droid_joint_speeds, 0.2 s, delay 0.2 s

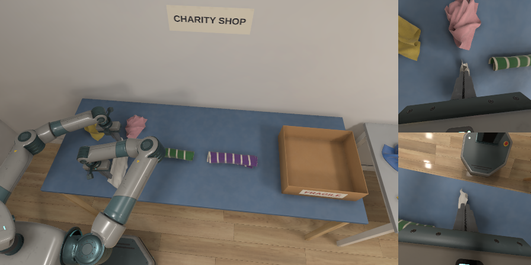R joints 98 24 -105 122 90 -82 95, 468 -82 957, 0 -10 -99, -4 99 -10, 2. L joints 87 3 -90 63 90 -82 -118, 706 -72 956, 1 -10 -99, 4 -99 10, 2. Torso joints 737. Base. Camera -3 -655 2245, 53 7 -85, 10 -100 -2

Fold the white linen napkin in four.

[-0.08, -0.52, -0.19, -0.39, 0.04, -0.13, 0.12, 0.96, -0.22, 0.40, 0.06, 0.29, 0.01, 0.36, -0.15, 0.96, 0.001, 0.000, 0.000, 0.00]
